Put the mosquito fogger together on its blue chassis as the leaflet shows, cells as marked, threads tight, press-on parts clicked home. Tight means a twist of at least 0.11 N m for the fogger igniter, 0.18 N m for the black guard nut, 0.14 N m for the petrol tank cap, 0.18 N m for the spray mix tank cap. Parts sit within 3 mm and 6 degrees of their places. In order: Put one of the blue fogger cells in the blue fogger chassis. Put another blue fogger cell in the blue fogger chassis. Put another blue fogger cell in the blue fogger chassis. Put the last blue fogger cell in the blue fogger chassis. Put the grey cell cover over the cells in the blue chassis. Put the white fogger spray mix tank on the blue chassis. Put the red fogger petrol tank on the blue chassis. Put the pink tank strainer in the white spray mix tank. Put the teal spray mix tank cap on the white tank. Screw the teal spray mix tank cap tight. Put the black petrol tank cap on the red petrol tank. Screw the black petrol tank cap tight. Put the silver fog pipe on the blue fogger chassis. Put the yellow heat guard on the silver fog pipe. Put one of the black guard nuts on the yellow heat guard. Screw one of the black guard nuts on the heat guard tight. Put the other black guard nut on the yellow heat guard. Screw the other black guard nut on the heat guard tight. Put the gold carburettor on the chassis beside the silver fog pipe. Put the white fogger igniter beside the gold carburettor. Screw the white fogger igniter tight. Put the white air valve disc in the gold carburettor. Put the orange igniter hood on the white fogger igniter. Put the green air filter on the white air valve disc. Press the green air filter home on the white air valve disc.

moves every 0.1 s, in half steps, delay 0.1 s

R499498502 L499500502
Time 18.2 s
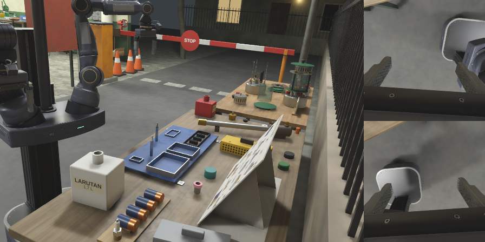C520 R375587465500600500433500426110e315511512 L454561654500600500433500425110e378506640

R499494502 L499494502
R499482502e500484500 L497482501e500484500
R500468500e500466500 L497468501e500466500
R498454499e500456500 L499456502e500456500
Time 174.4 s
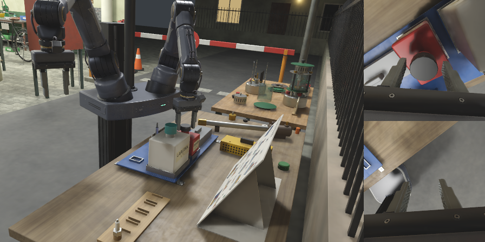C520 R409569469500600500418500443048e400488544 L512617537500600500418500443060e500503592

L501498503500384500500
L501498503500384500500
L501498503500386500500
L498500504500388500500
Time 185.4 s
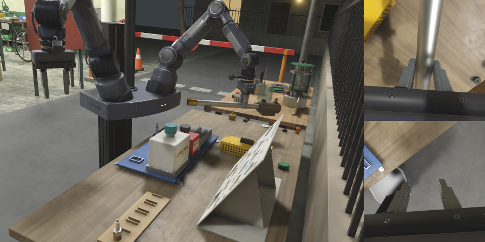C520 R410569470500600500418500443048e400488545 L582609605500600501476499597028e545499650

L380462440500472500500
L380474440500472500500
L380480437498472499500
L381486438498472499500
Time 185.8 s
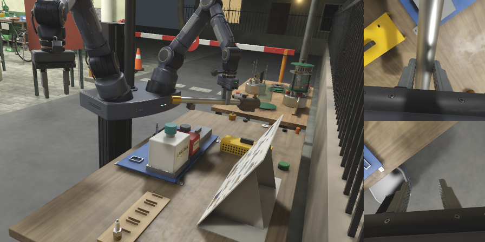C520 R410569470500600500418500443048e400488544 L556603593499600501454499589028e535492646

L381490438500472500500e464488447
L377492438501470498500
L379494439501472498500
L376496440500472500500
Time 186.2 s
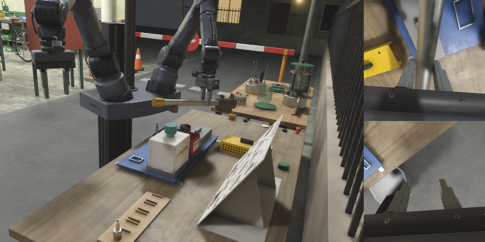C520 R410569469500600500418500443048e400488544 L531602579500600501435499576028e527489636

L379498439500472500500
L379502439498470499500
L382510441500472500500
L384522441500472500500
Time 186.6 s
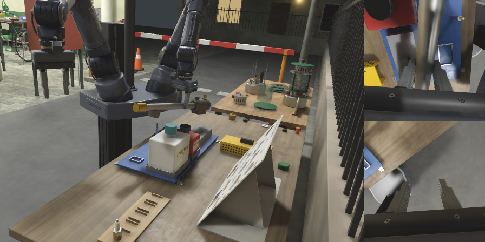C520 R410569469500600500418500443048e400488544 L505604566500600500419500559028e517489622

L396534448500472500500
L428542465500478500500
L460544481500486500500
L487526495500494500500
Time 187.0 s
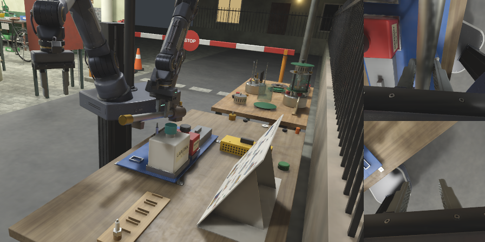C520 R409569469500600500418500443048e400488544 L486613556499600500410499543028e504494605

L498504499
hold
L501492503501500498500
hold
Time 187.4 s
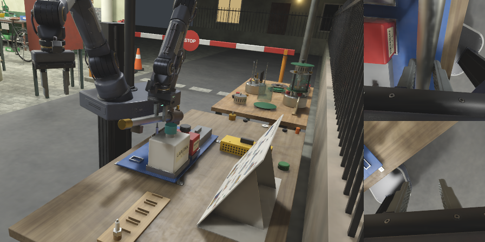C520 R410569470500600500418500443048e400488545 L485616555499600500409499542028e503496602

hold
L502512505518500491500
L502534505532498485500
L498550504526498489500
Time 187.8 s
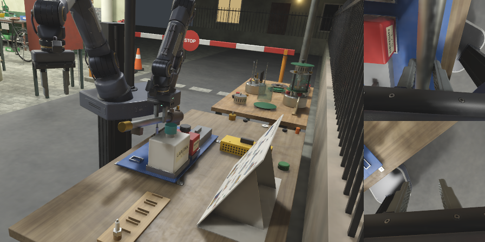C520 R410569470500600500418500443048e400488544 L485618556503600508409500542028e501497599

L499552502509500496500
L500548504
L502540505
L501518503
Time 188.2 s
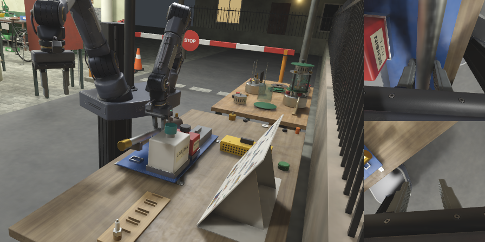C520 R410569469500600500418500443048e400488545 L485631556506599515409499541028e497507589

L501502503
hold
hold
L501498503505500496500
L501502503510500494500
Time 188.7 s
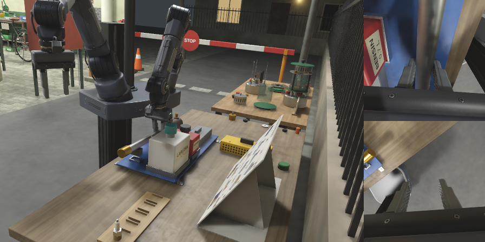C520 R409569469500600500418500443048e400488545 L485633556506599516409499541028e497509587

L499506502509502496500
L499508502
L499510502
L499510502
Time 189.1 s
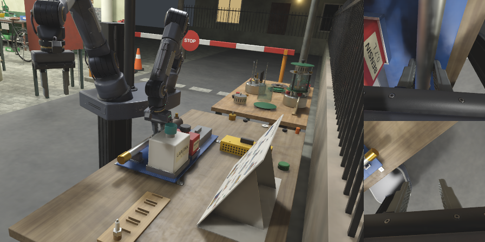C520 R409569469500600500418500443048e400488545 L485635556509597522409499541028e495513584

L500504500
hold
hold
L501504503498500499514
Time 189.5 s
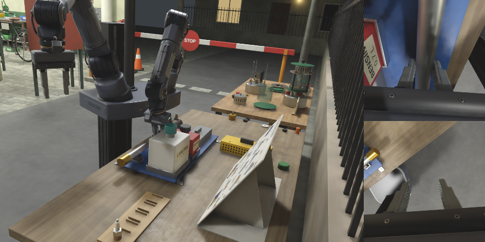C520 R409569470500600500418500443048e400488545 L485637556509597521409499541028e495514583

hold
hold
hold
hold
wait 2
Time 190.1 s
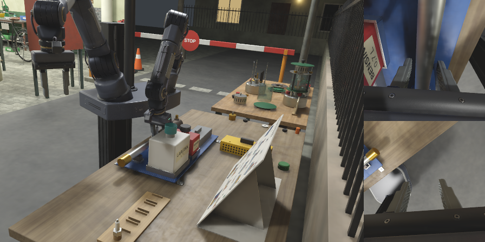C520 R409569469500600500418500443048e400488544 L485638556509597521409499541042e495514583

hold
L499464502500498500500
L504428502498492499495
L521398502495476502500
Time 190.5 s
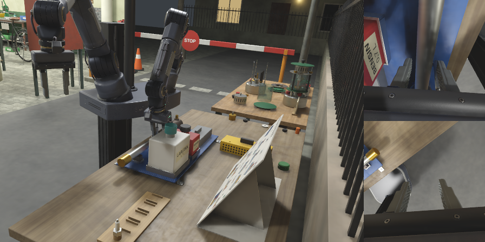C520 R409569469500600500418500443048e400488544 L485633556509597521408500540042e495513584

L546390506494456503500
L588416505492446503500
L616454507493446501500
L634482507493446501500
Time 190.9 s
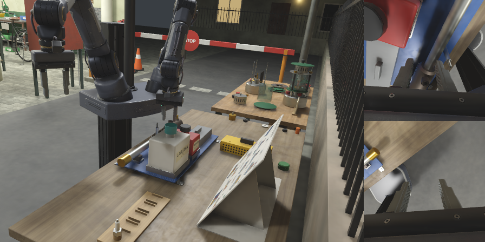C520 R409569470500600500418500443048e400488544 L495615556502598518401500515037e503499598

L637494506494446499500
L639500507492446498500
L639500507492446498500
L641500506491446495500
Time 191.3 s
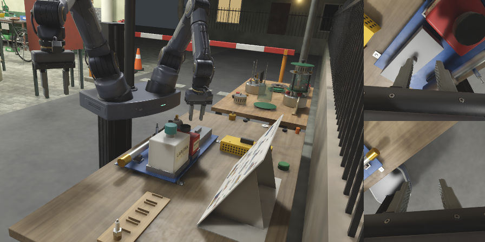C520 R409569469500600500418500443048e400488544 L527613557496599511405499470037e517499604

L637500506492446494500
L637498506494446495500
L641500506494446495500
L637506506494448495500
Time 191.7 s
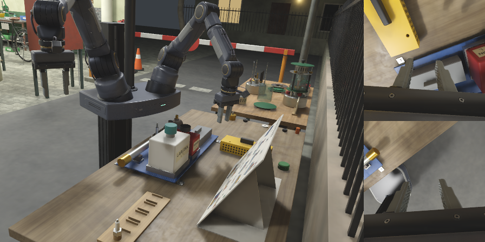C520 R409569469500600500418500443048e400488544 L557613558496600505424500435037e528503607

L630512507495450493500
L600524507495458493500
L561534505497470494500
L528524503497484496500
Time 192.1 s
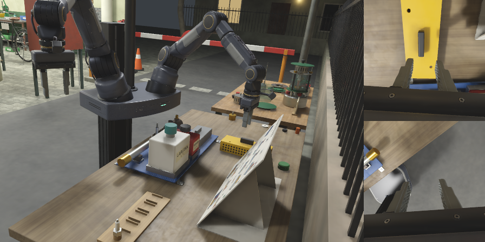C520 R410569469500600500418500443048e400488544 L580616558499600501448500415037e538512606

L508508502
hold
L497498501500500500500
hold
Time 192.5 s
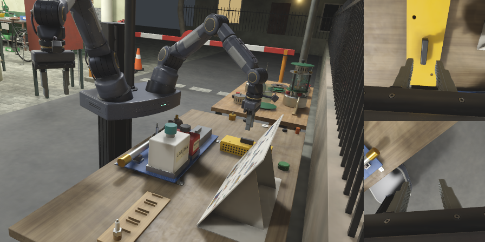C520 R409569470500600500418500443048e400488544 L584619559500600500454500411037e540514605

L499500502
L500504504
L500526504
L500552504
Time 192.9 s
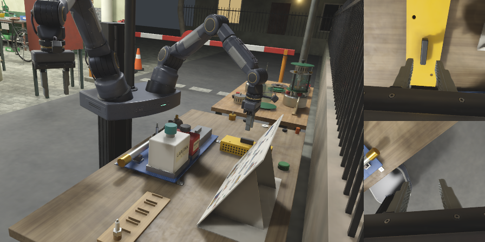C520 R410569469500600500418500443048e400488544 L584620558500600500454500411037e540515604

L501566503
L499566502
L497548501500500500500
L499534502500500500491
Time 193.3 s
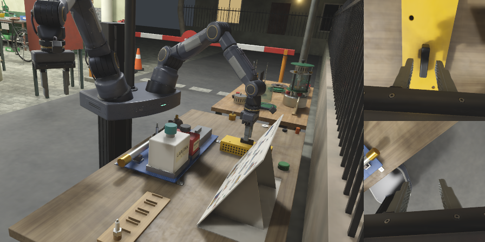C520 R410569469500600500418500443048e400488544 L584634559500600500454500411037e543522601

hold
L499504502
L499498502500500500491
L499498502500500500491
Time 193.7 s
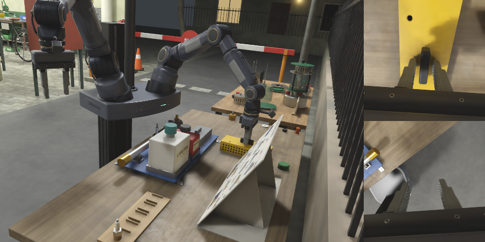C520 R410569470500600500418500443048e400488544 L584637559500600500454500411024e544525600

L499498502500500500491
L499498502500500500492
L499498502500500500494
hold
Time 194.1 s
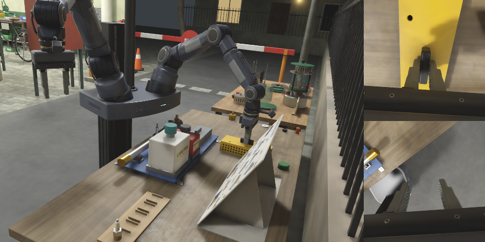C520 R409569469500600500418500443048e400488544 L584637559500600500454500411014e543525600

L501498503500500500494
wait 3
L499498502
hold
hold
L499466502
L499432502e479460509
L496396500
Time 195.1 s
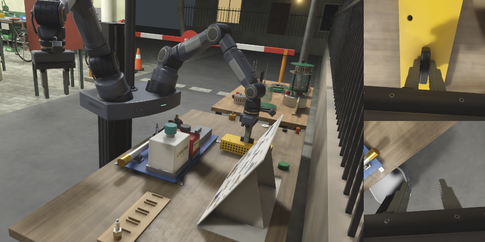C520 R410569469500600500418500443048e400488544 L584635559500600501454500411014e543523600

L488378501
L479368501
L464372499500504500500
L439390495500522500500
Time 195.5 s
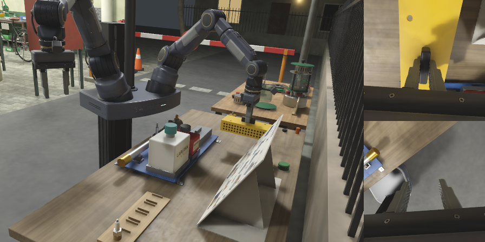C520 R410569470500600500418500443048e400488544 L580608558500600500454500411014e536509606

L414416491500540500500
L392452486500552500500
L377480485500558500500
L374496486500558500500
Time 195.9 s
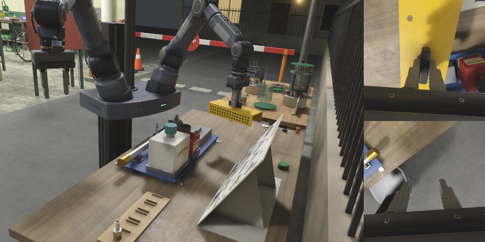C520 R409569470500600500418500443048e400488544 L561593556500600500429500429014e525497613

L371498484499558502500
L372498485499556502500
L370496486500558500500
L373496488500558500500
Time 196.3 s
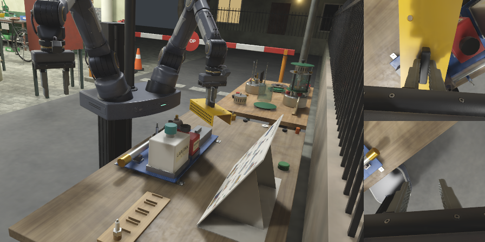C520 R409569469500600500418500443048e400488544 L533593552500600500406500465014e517491615

L371498487502558501500
L371498487502558501500
L370500486500558500500
L374508486499558502500
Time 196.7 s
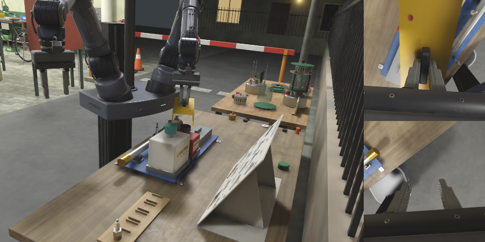C520 R409569469500600500418500443048e400488544 L506593549501600501400501508014e509490614

L380524487499554502500
L404558490499538502500
L434584492500518500500
L465586498
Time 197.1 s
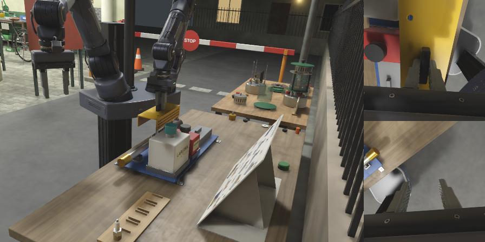C520 R409569469500600500418500443048e400488544 L485599546501600500408500539014e502493606

L486564502
L498534504
hold
hold
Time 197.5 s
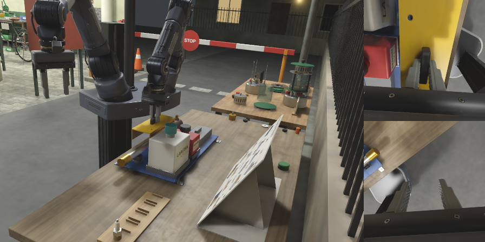C520 R410569469500600500418500443048e400488544 L480614545500600501409500541014e498499597

hold
L501516503
L501534503
L503544504
L501538503
